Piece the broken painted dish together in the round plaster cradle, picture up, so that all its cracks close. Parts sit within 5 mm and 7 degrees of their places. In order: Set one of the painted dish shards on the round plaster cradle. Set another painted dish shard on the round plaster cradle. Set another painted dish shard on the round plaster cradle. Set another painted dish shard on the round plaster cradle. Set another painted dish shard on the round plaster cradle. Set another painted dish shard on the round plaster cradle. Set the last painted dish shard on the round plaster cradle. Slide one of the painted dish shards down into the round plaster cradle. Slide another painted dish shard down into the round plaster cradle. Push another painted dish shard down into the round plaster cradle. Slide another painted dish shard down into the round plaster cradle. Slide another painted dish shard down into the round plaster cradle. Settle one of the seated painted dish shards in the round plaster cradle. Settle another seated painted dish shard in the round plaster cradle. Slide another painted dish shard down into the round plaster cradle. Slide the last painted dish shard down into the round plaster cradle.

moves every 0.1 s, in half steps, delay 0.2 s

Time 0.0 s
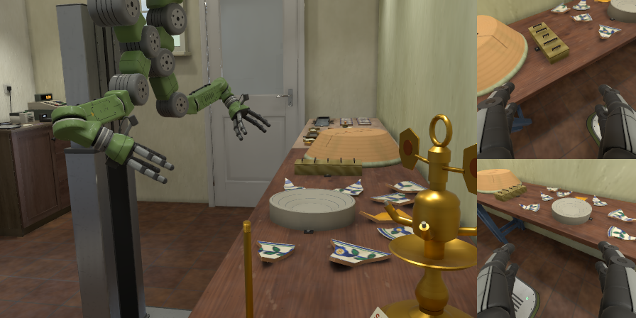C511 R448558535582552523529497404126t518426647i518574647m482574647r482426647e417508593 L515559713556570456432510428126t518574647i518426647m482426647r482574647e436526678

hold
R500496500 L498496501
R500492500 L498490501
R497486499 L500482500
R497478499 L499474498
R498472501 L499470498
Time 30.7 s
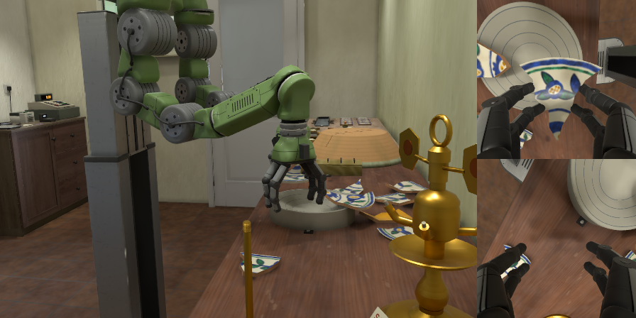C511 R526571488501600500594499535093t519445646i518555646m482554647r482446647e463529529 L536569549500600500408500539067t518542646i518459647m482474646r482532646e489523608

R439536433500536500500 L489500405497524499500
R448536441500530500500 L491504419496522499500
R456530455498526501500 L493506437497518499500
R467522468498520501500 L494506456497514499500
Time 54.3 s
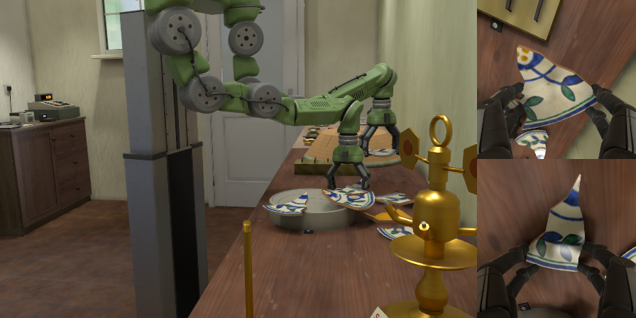C511 R584592591500600500591500458079t519451647i518546646m482541646r482464646e514518560 L621569629500600500599500516103t519561647i518442647m482441647r482555647e547530626

Ri500481498m500483498 Li502519501m502519501r502482500
Li502519501m502519501r502482500
Li502519501m502519501r502482500
Li502519501m502520501r502482500
Li502519501m502520501r502482500
R495498497 Li502519501m502520501r502482500
R495492497 Li502519501m502519501r502482500
R494476495500498500500 Li502519501m502519501r502482500
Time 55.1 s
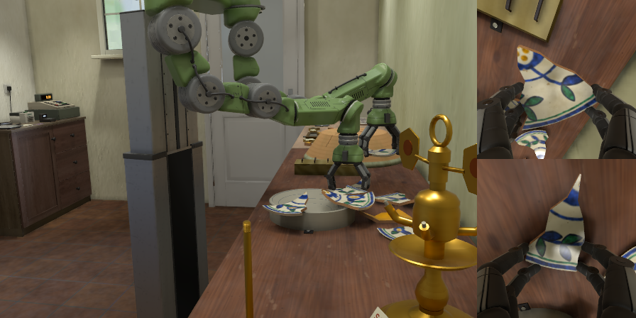C511 R584592591500600500591499458078t519451646i518546646m482540646r482465646e514518560 L621569629500600500599500516103t519561647i518442647m482441647r482555646e547530626

R493456492500494500500 Li502519501m502520501r502482500
R489436478500488500500 L496496499i502519501m502520501r502482500
R487422464500484500500 Li502519501m502520501r502482500
R480424450500482500500 L493496490500506500500i502519501m502520501r502482500
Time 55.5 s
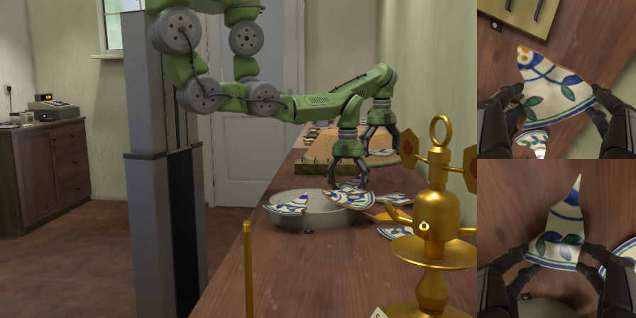C511 R583584589500600500593499462078t519451646i518545646m482539646r482465646e511516558 L621569629500600500599500516103t519561647i518442647m482441647r482555646e547530626

R476436438500480500500 L486496477502512499500i502519501m502520501r502482501
R472456423501480502500 L476498457502520499500i502519501m502520501r502482501
R468470412501480502500 L466498437500530500500i502519501m502520501r502482500
R463484403498480501500 L458498419500540500500i502519501m502520501r502482500
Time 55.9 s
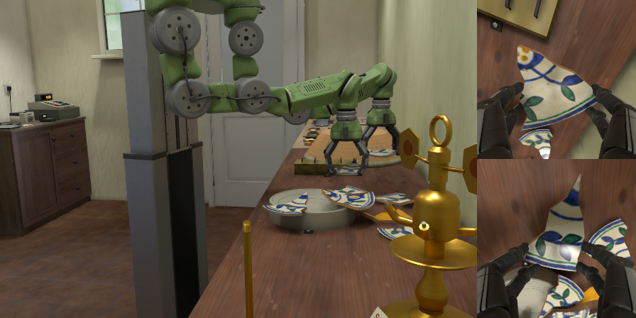C511 R579571576501600500597499476078t519451646i518545646m482539646r482465646e505514551 L618569624500600500600500507103t519561647i518442647m482441647r482555646e545531624

R461494395498478501500 L452496408500546500500i502519501m502520501r502482500
R459500391499478503500 L449498405500548500500i502519501m502520501r502482500
R460500393499480503500e463522461 L449498405500548500500i502519501m502520501r502482500
R460498393498480501500e466532467 L448498407500550500500t498486501i502519501m502520501r502482500
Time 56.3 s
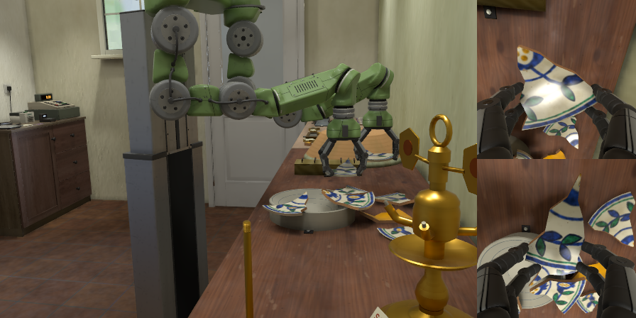C511 R571569555501600500600499491078t519451646i518545646m482539646r482465646e495517542 L609569606501600501597499475103t519561647i518442647m482441647r482555646e537532618

R462500392500480500500e467528468 L445498411501550502500i502519501m502520501r502482501
R462498392500480500500e470518472 L436498417501548502500i502519501m502519501r502482501
R460498393498480501500 L430498425498548501500i502519501m502520501r502482500
R461500395498480501500 L422500432498548501500i502519501m502520501r502482500
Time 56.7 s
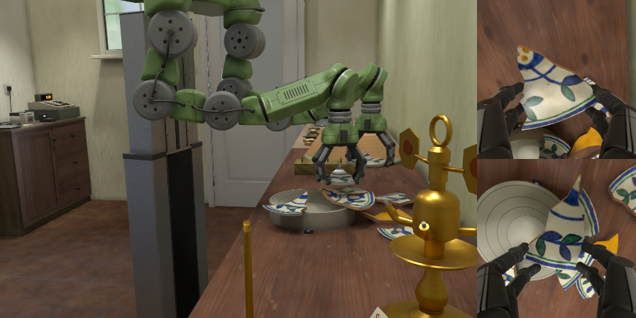C511 R563569532501600501600499506078t519451646i518545646m482539646r482465646e487522535 L597569586501600501581500442103t518561647i518442647m482441647r482555646e530534613

R461500395498480501500i501481498m501484497r501512498 L414498441501548502500i502519501m502520501r502482500
R461500395498478501500t499515499i501481498m501484497r501512498 L408498447501548502500i502519501m502520501r502482500
R461498395498478501500i501481498m501484497r501512498 L405500450501548502500t499486501i502519501m502520501r502482500
R457498398498480501500i501482499m501484498r501512499 L405500452501548502500i502519501m502520501r502483500
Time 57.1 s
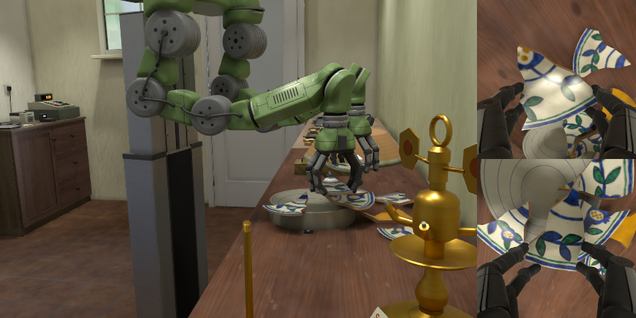C511 R555569509501600500598499522078t519451646i518545646m482539646r482465646e483524530 L580569573501600501555500416103t518561647i518442647m482441647r482555646e520534613

R455500403498480501500i501482499m501484498r501512499 L403500453499548503500i502519501m502520501r502483500
R452500414498482501500i501482498m501484497r501512498 L403500453499548503500i502519501m502520501r502482501
R451498425498484501500i502481499m502484498r502512498 L401498453501548502500i502519501m502520501r502482501
R456498440498486501500i502481499m502484498r502511498 L401498453501548502500i502519501m502520501r502482501
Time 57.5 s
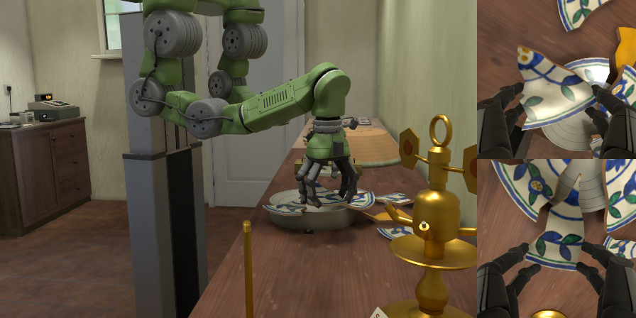C511 R546569488501600501593499536078t519451646i518545646m482540646r482466646e481526524 L559569562502600501521501402103t518561647i518442647m482441647r482555646e512534616

R463498457498490501500i502481499m502484498r502511498 L403500453501548502500i502519501m502520501r502482501
R473498473498494501500i502481498m502484498r502511498 L406502454501548502500i502519501m502520501r502482501
R481498485498496501500i502481498m502483498r502511498 L406504454501548502500i502519501m502520501r502482501
Ri502481498m502483498r502511498 L411504459499544503500i502519501m502520501r502482500
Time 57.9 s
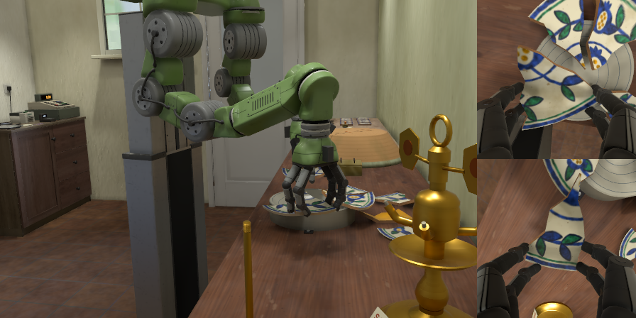C511 R538569477500600500590500544078t519451646i518545647m482540646r482466646e479527522 L538569551502600502485502401103t518561647i518442647m482441647r482555646e509534617

Ri502481498m502484497r502511498 L422506464499538503500i502519501m502520501r502482500
Ri502481498m502484497r502511498 L438506469501530502500i502519501m502520501r502482500
Ri502481498m502484497r502511498 L451506478501524502500i502519501m502520501r502483501
Ri502481498m502484497r502511498 L468504485499516503500i502519501m502520501r502483501
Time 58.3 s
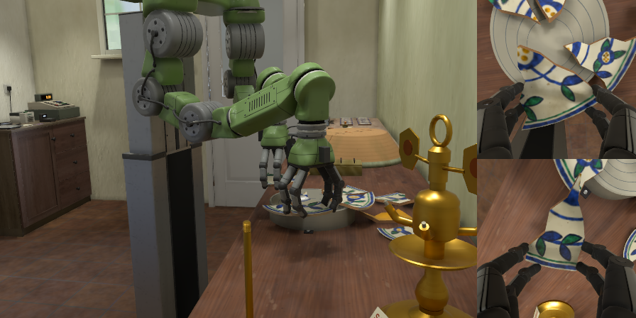C511 R537569476500600500590500545078t519451646i518545647m482540647r482466646e478527522 L522570543502600502457503410103t518561647i518442647m482441647r482555646e508535613

Ri502481498m502484497r502511498 L481502491499510503500i502519501m502520501r502483500
Ri502481498m502484497r502511498 L491500497i502519501m502520501r502482500
Ri502481498m502484498r502511498 L496500501i502519501m502520501r502482500
Ri502481498m502484498r502511498 Lt500486502i502519501m502520501r502483501
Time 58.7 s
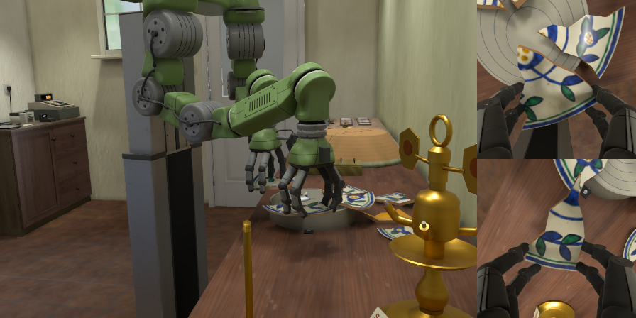C511 R537569476500600500590500544078t519451646i518545647m482540646r482466646e478527522 L517571540501600502449502414103t518561647i518442647m482441647r482555646e507535611

Ri502481498m502484498r502511498 Li502519501m502520501r502483501
Ri502481498m502484497r502511498 Li502519501m502520501r502483500
Ri502481498m502484497r502511498 Lt499486501i502519501m502520501r502482500
Ri502481498m502484497r502511498 L501500504i502519501m502520501r502482500
R499498504i502481498m502484498r502511498 Li502519501m502520501r502483501
Ri502481498m502484498r502511498 Li502519501m502520501r502483500e498474513
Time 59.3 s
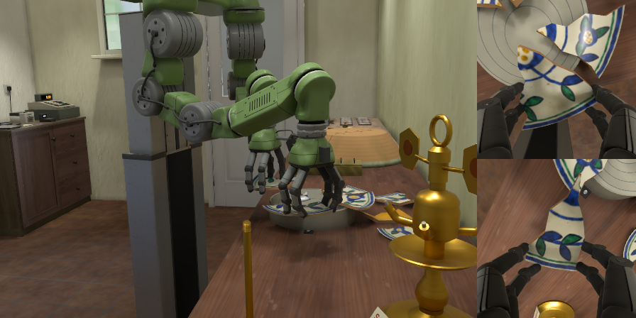C511 R537569476500600500590500544078t519451646i518545647m482540646r482466646e478527522 L517571541501600502450502414103t518561647i518442647m482441647r482555646e507535611

Ri502481498m502484498r502511498 Li502519501m502520501r502483500
Ri502481498m502484497r502511498 Li502519501m502520501r502482500
Ri502481498m502484497r502511498 Li502519501m502520501r502483500
Ri503481498m503484497r503511498 L499502503499502498500i502519501m502520501r502483501
Rt498515500i503481498m503484498r503511498 L499506503i502519501m502520501r502483501
Ri503481498m503484498r503511498 L499512503499500498500i502519501m502520501r502483501
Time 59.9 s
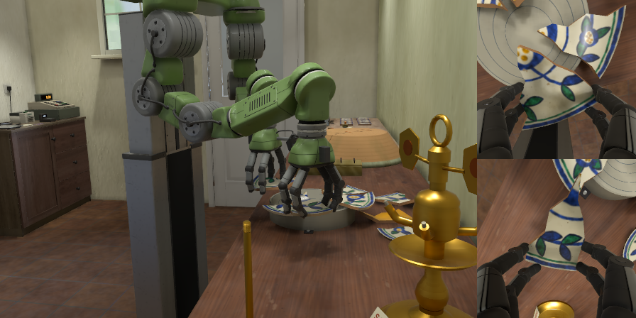C511 R537569477500600500590500544078t519451646i518545647m482540646r482466646e478527522 L517572541501600502449502414103t518561647i518442647m482441647r482555646e507536612

Ri503481498m503484498r503511498 L499520503497500497500i502519501m502520501r502482500e498512507
Ri503482498m503484497r503511498 L498524501i502519501m502520501r502482500
Ri503482498m503484497r503511498 L499526503i502519501m502520501r502482500
Ri503482498m503484497r503511498 L499522503i502519501m502520501r502483501
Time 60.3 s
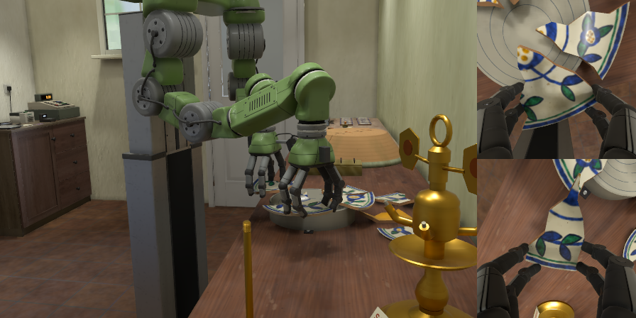C511 R537569477500600500590500544079t518451647i518545647m482540647r482466646e478527522 L517575541503600501449502414103t518561647i518442647m482441647r482555646e507539613

Ri503482498m503484497r503511498 L499518503i502519501m502520501r502483501
Ri503482498m503484497r503511498 L498510501i502519501m502520501r502483501
Ri503482498m503484497r503511498 L498506501i502519501m502520501r502482500
Ri503482498m503484498r503511498 Li502518501m502520501r502482500
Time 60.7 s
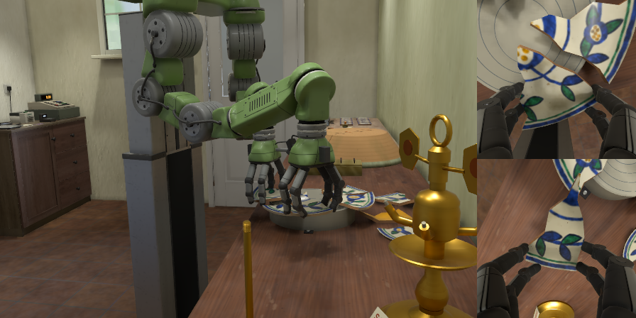C511 R537569477500600500590500544079t518450647i518545646m482540646r482466646e478527522 L517580541503600500449502414103t518561647i518442647m482441647r482555646e507541613

Ri503482498m503484498r503511498 L499500503i502518501m502520501r502482500
Ri503482498m503484498r503511498 Li502519501m502520501r502483501
Ri503482498m503484497r503511498 Li502519501m502520501r502483501
Ri503482498m503484497r503511498 Li502519501m502520501r502483500
Ri503482498m503484497r503511498 Lt499493501i501509501m501510501r501491501
Ri503482498m503484498r503511498 Lt500499500i500500501m500500501r500499500
Ri503482498m503484498r503511498 Lt500501500i500499500m500499500r500501500
Ri503482498m503484498r503511498 Lt500502500i500499500m500499500r500501500
Ri503482498m503484497r503511498 Lt500502500i500499500m500499500r500502500
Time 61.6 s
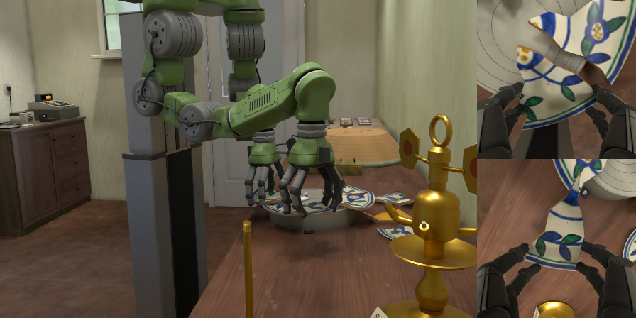C511 R537569477500600500590500544078t518450647i518545646m482540646r482466646e478527522 L517581541503600500449502414106t518561647i518439647m482439647r482556646e507542613

Ri503482498m503484497r503511498 Lt500503500i500498500m500498500r500503500
Ri503482498m502484497r502511498 Lt500503500i500497500m500497500r500503500
Ri503482498m502484498r502511498 Lt500501500i500499500m500499500r500505500
Ri502482498m502484498r502511498 Lt500499500r500505500
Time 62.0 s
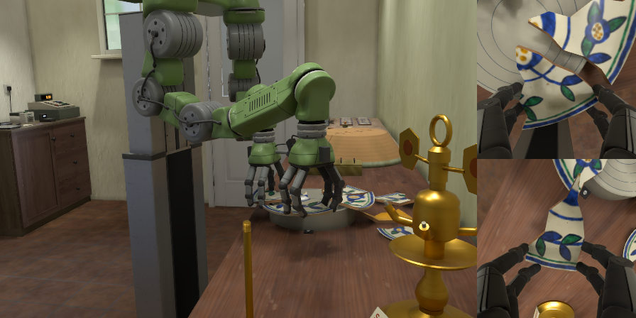C511 R537569477500600500590500544078t518450647i518545646m482539646r482466646e478527522 L517581541503600500449502414112t518565647i518437647m482437647r482559646e507542613

Ri502482498m502484498r502511498 Lt500498500
Ri502482498m502484497r502511498
Ri502482498m502484497r502511498 Lt500499500
Ri502482498m502484497r502511498
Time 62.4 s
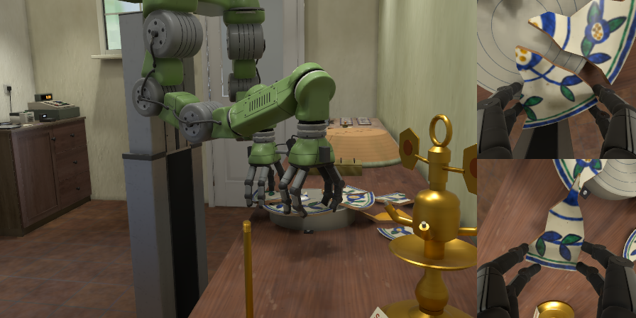C511 R537569477500600500590500544078t518450647i518545646m482540646r482466646e478527522 L517581541503600500449502414111t518564647i518437647m482437647r482563646e507542613

Ri502482498m502484498r502511498
Ri502482498m502484498r502511498
Ri502482498m502484498r502511498
Ri502482498m502484497r502511498
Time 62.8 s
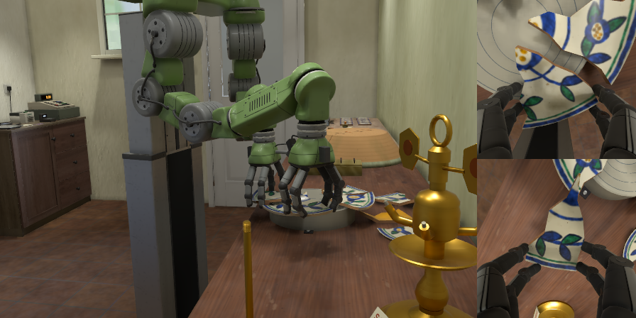C511 R537569477500600500590500544078t518450647i518545646m482540646r482466646e478527522 L517581541503600500449502414111t518564647i518437647m482437647r482563646e507542613

Ri502482498m502484497r502511498 L499498503
Ri502482498m502484497r502511498 L499494503
Ri502482498m502484498r502511498 L499488503
Ri502482498m502484498r502511498 L499480503
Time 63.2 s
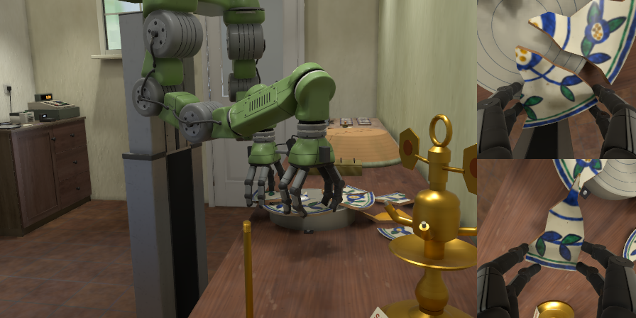C511 R537569477500600500590500544078t518450647i518545646m482539646r482466646e478527522 L517580541503600500449502414111t518564647i518437647m482437647r482563646e507541613

Ri502482498m502484498r502511498 L501468502500498500500
Ri502482498m502484497r502511498 L503458503500496500500
Ri502482498m502484497r502511498 L513458507500488500500
Ri502482498m502484497r502511498 L526466511500474500500r500499500
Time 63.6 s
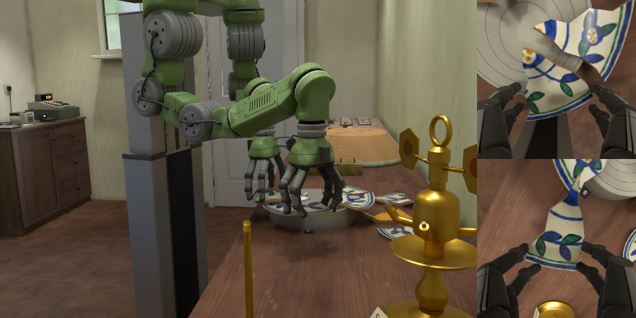C511 R537569477500600500590500544078t518450647i518545646m482540646r482466646e478527522 L517574541503600500450502413111t518564647i518437647m482437647r482563646e507537613

Ri502482498m502484498r502511498 L543480516500460500500t500499500
Ri502482498m502484498r502511498 L554492519497450499500
R502498508i502482498m502484498r502511498 L560498519497446499500
R507498515i502482498m502484497r502511498 L561498521498446501500
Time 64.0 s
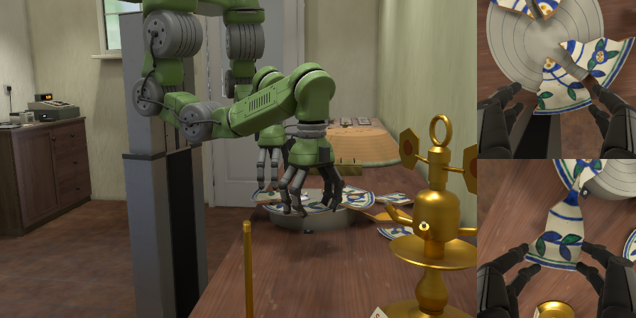C511 R537569477500600500590500544078t518450647i518545646m482540646r482466646e478527522 L526569543503600500475501403110t518563647i518437647m482437647r482563646e508533614

R514498531i502482498m502484497r502511498 L561498521498446501500
R524498549i502482498m502484497r502511498 L561498521499444498500
R533500565i502482498m502484498r502511498 L561500521499444498500
R541502577i502482498m502484498r502511498e503500510 L559500521497444499500e509480501
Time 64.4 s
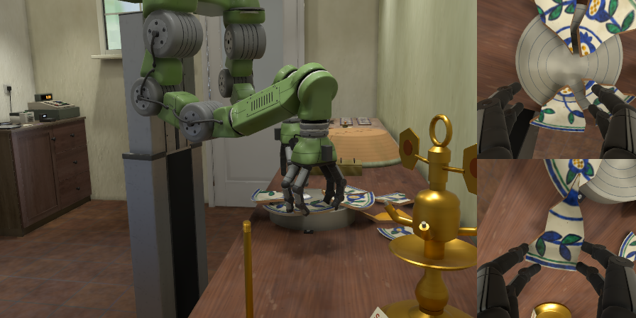C511 R541569483500600499590500544078t518450647i518545646m482539646r482466646e478526524 L539569547502600500517500401110t518563647i518437647m482437647r482563646e510531615

R542504579501498497500i502482498m502484498r502511498 L561498521497446499500e510482499
R537504572i502482498m502484497r502511498 L561498521499446498500
R529506560i502482498m502484497r502511498 L560500519500444500500
R523504545500500500500i502482498m502484497r502511498 L560498519497444499500
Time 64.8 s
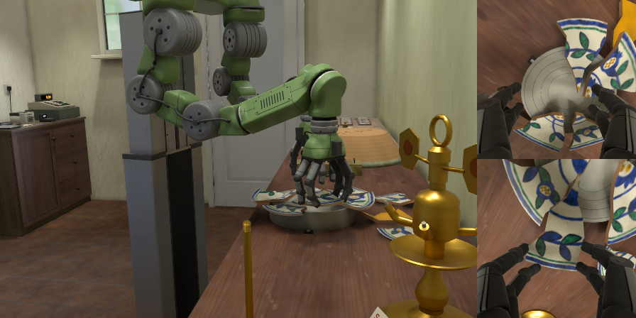C511 R549570499501600499589500545078t518450647i518545646m482540646r482466646e480527528 L553569552502600500555499417110t518563647i518437647m482437647r482563646e512528614

R517504533i502482498m502484498r502511498 L559498519497446499500
R511504522i502482498m502484498r502511498 L559498519499446498500
R504502511i502482498m502484497r502511498 L560498519499444498500
Ri502482498m502484497r502511498 L561498521500444500500
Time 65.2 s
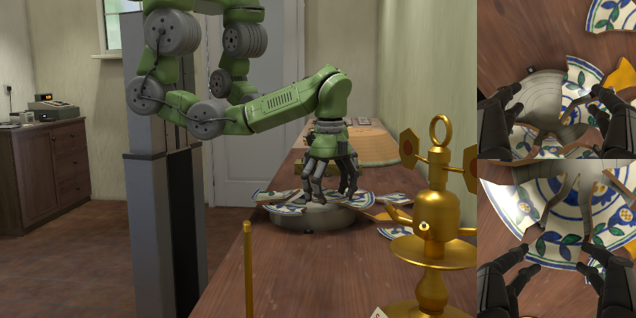C511 R553571506501600499589500545078t518450647i518545646m482540646r482466646e481526529 L566569556502600500584499446110t518563647i518437647m482437647r482563646e516526612

Ri502482498m502484497r502511498 L559498519498446501500
Ri502482498m502484498r502511498 L559498519497446499500
Ri502482498m502484498r502511498 L560498519499444498500
Ri502482498m502484498r502511498 L560498519499444498500
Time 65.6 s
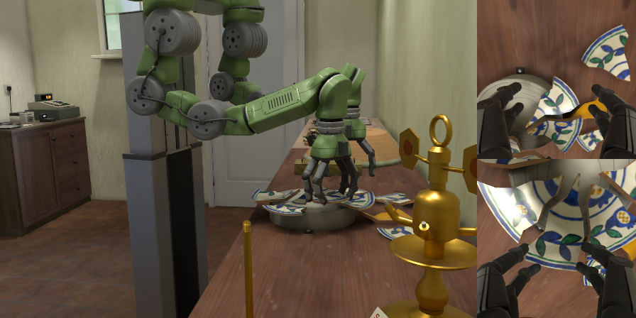C511 R554572507501600499589500545078t518450647i518545646m482539646r482466646e481527530 L580569560501600500599499485110t518563647i518437647m482437647r482563646e522524609

Ri502482498m502484497r502511498 L559500519499446498500
Ri502482498m502484497r502511498 L557502520500446500500
Ri502482498m502484497r502511498 L556508518500444500500
Ri502482498m502484498r502511498 L553516517499444498500
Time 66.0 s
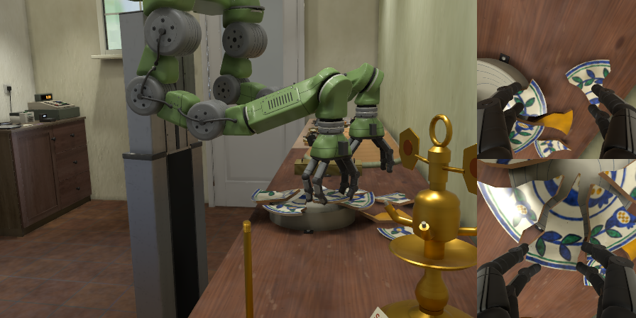C511 R554572507501600499589500545078t518450647i518545646m482539646r482466646e481527530 L593569564500600500596500527110t518563647i518437647m482437647r482563646e530521607

Ri502482498m502484498r502511498 L551522515499446498500
Ri502482498m502484497r502511498 L547528517499446498500
Ri502482498m502484497r502511498 L543532516499448498500
Ri502482498m502484497r502511498 L538534513499452498500
